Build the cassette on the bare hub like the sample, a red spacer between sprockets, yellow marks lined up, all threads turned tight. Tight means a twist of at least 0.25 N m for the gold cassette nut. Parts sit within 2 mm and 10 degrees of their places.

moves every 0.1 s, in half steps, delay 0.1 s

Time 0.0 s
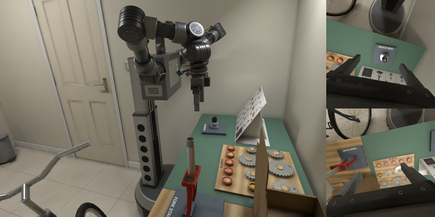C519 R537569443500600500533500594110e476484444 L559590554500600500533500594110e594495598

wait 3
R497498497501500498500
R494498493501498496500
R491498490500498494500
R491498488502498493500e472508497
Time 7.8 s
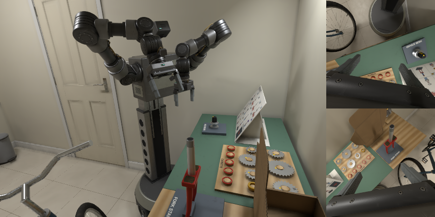C519 R498551434527587458415500447110e415482468 L523590515500600500585500553110e577495525

B500500415
B500500415
L498498501 B500500416
B500500416
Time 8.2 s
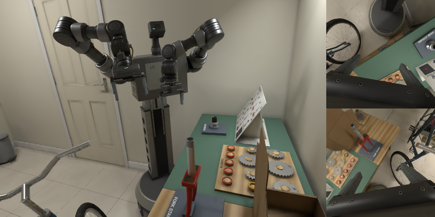C519 R464551436517587453406500467110e394482484 L507590509500600500594500533110e564495509

B500500419
B500500421
L502500501 B500500424
B500500426
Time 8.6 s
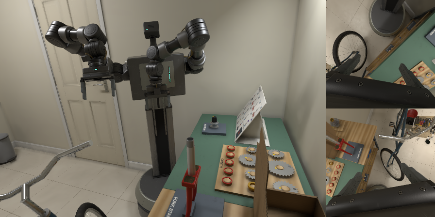C519 R427551446505587450400501491110e372482510 L487590506500600500600500509110e542495492

B500500430
B500500435
R502500499 B500500439
B500500444
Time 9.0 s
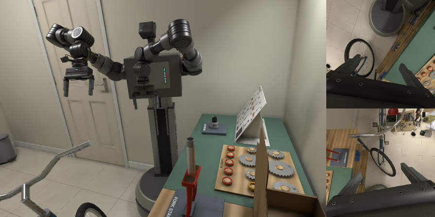C519 R396551464493587451401501515110e356482542 L468590508500600500599500485110e516495481

B500500449
B500500454
R502500499 B500500460
B500500466
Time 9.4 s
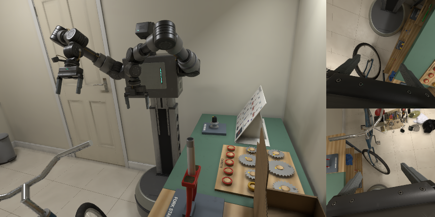C519 R381551477486587452404500528110e352482557 L458590511500600500596500472110e504495478

L502500499 B500500473
R504498499 B500500479
B500500486
R503500497 B500500493
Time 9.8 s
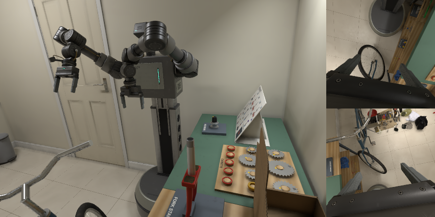C519 R372551486482587453407501537110e350482568 L452590514500600500593500464110e495495477

L502500499 B504500498
B514500500
B529500501
B542500501
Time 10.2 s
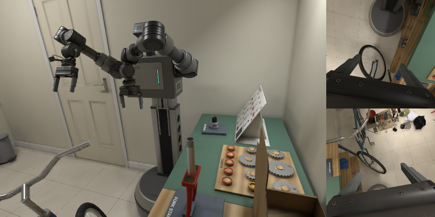C519 R370550485481586453407500538110e348482564 L450589512500600499593500462110e491495471

B552500501
B558500501
R499500498 B558500501
B553500501
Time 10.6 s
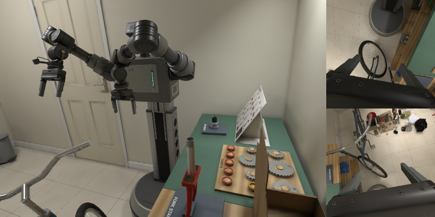C519 R361552462482587454407500538110e339482542 L441590489500600500593500463110e483495449

B545500501
B532500501
B517500500
B506500502
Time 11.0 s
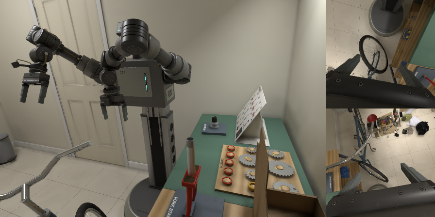C519 R355552446482587454407500538110e334482529 L435590473500600500593500463110e478495437

L505496509 B500500509
B499500520
B499500532
R502504491 L502502493 B500500542
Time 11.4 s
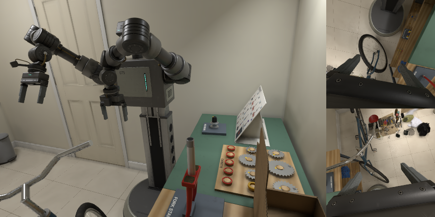C519 R357551444483587453406501535110e334482524 L437589473500600500594500465110e480495436

B500500551
R504498499501498502500 B500500559
B500500565
R502498501 B500500571
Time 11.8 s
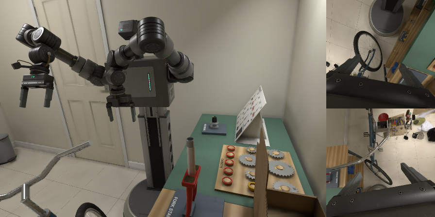C519 R374552427490587451402500520110e339482504 L448590467500600500598500480110e496495438

B500500574
R501502498 L501500498 B500500579
B500500580
B500500580
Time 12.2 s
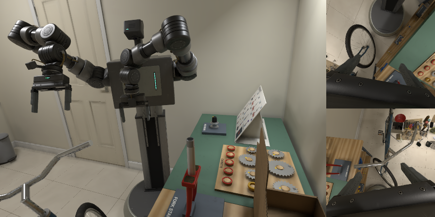C519 R406552406503587450400500494110e356482469 L468590464500600500600500505110e525495450

B500500578
R501498502 B500500574
B500500569
B500500564
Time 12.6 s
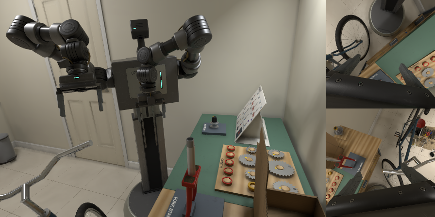C519 R436551397513587452403500474110e371481450 L485590466500600500597500525110e541495461

B500500556
B500500548
B500500539
R496500501 B500500530
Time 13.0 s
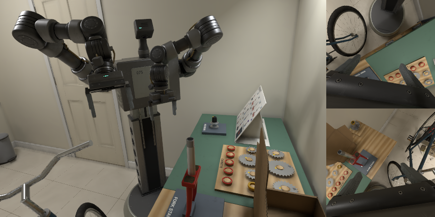C519 R463551393521587455409500458110e388481434 L498590470500600500591500542110e554495475

B500500519
R496500499 L498500499 B500500508
L496500499
R496500501
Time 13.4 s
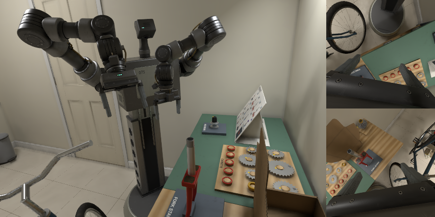C519 R472551393524587456412500452110e395482429 L503590472500600500588500548110e558495481

hold
hold
hold
L515500496500482500500
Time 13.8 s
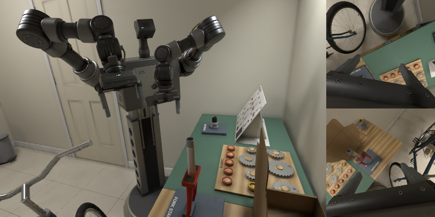C519 R471551393524587456412500452110e395482429 L502590472500600500588500547110e558495480

L531500492500464500500
L548500487500456500500
L564500483500454500500
L579500479500452500500
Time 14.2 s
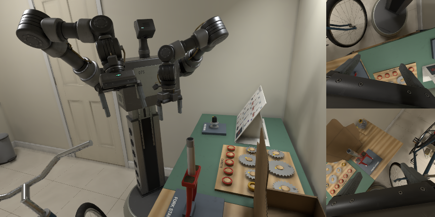C519 R471551393524587456412500452110e395482429 L507590470500600500577500564110e563496482

L589500476500450500500
L595500475500446500500
L595500475500444500500
L595500475500440500500
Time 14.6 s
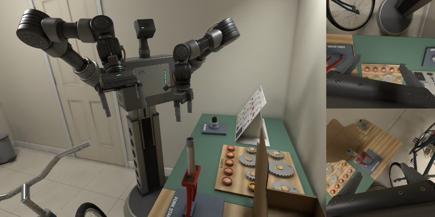C519 R471551393524587456412500452110e395482429 L527590465500600500545500589110e582499489

L595500475499438498500e558506538
L595502475499434498500
L593502475499432498500
L593506475500428500500e540504535
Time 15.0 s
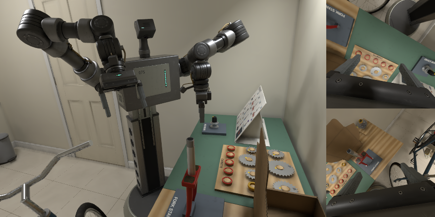C519 R471551393524587456412500452110e395482429 L547590460500600500501500600110e593501497

L594508473500426500500e532496533
L594510473499424498500e530506527
L591512476499424498500e532520520
L591518476499422498500e531528517
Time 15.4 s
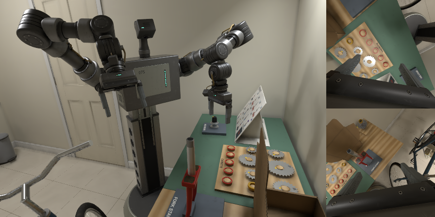C519 R471551393524587456412500452110e395482429 L566592455500600501450499587110e600503503

L592522473498418499500e528530513
L592528473500418500500
L591528476500420500500
L587536477499422498500
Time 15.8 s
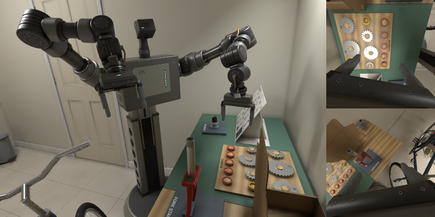C519 R471551393524587456412500452110e395482429 L585596449499600501411499546110e605510504

L585542477499422498500
L579550477499426498500
L575556480499428498500
L567564480499432498500
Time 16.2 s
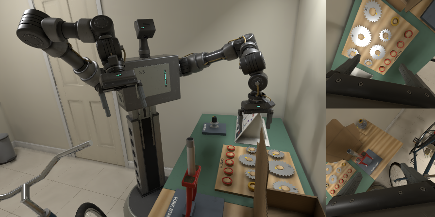C519 R471551393524587456412500452110e395482429 L600604445499600501400500498110e607517503

L562572484499432498500
L552578484498438499500
L544584486498440499500
L532586489500444500500
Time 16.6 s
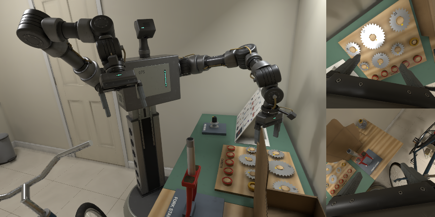C519 R471551393524587456412500452110e395482429 L613618442500600500412500452110e608530500

L523584494500446500500
L513570494498450499500
L507556496499452498500
L502540499500454500500
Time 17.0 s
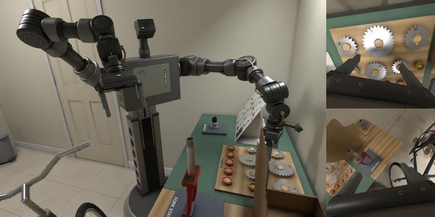C519 R471551393524587456412500452110e395482429 L618635440500600500437500422110e606543496

L500528500500458500500
L502518499500466500500
L499512498500478500500
L500508500499490498500
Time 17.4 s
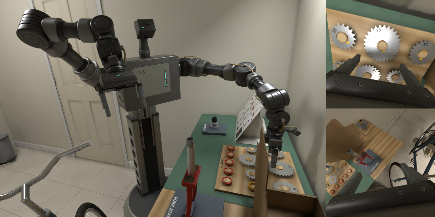C519 R471551393524587456412500452110e395482429 L619642440499600500465500406110e604550495

hold
hold
L500498500
hold
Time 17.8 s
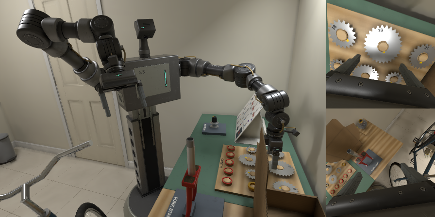C519 R471551393524587456412500452110e395482429 L619643440500600500467500406110e604551495

hold
hold
L501524502
L502546501499500502500
L502552501
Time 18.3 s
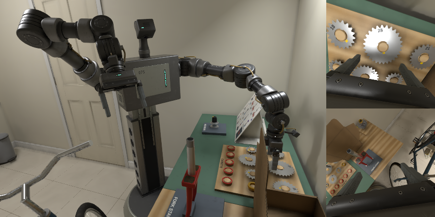C519 R471551393524587456412500452110e395482429 L619646440500600500467500406110e604551495

L504536499
L506518498
L508506498
hold
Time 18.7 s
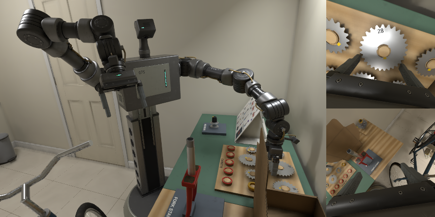C519 R471551393524587456412500452110e395482429 L620652440499600500467499406110e602557493

hold
hold
L502500499500500500492
hold
hold
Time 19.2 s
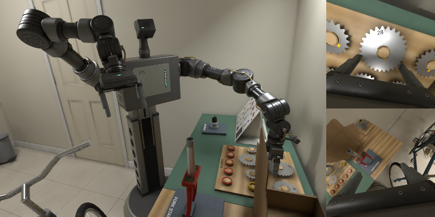C519 R471551393524587456412500452110e395482429 L621652440499600500467499406110e601558492

L498498501500500500490
L501500502500504500500
L503500503501512498500
L503500505501520498500
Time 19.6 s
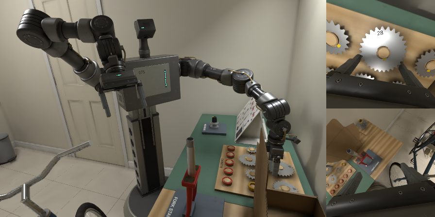C519 R471551393524587456412500452110e395482429 L621652440499600500465499406109e601557493

L503500505499522498500
L504500507500524500500
L504500507500526500500
L504500507500530500500
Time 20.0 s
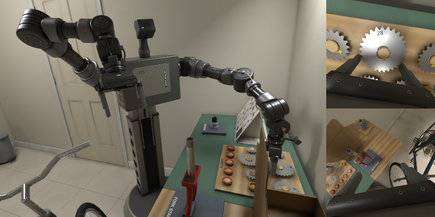C519 R471551393524587456412500452110e395482429 L621652441500600500452500412109e602556493

L505500509500532500500
L506500507500534500500
L506500507500534500500
L508500508500536500500
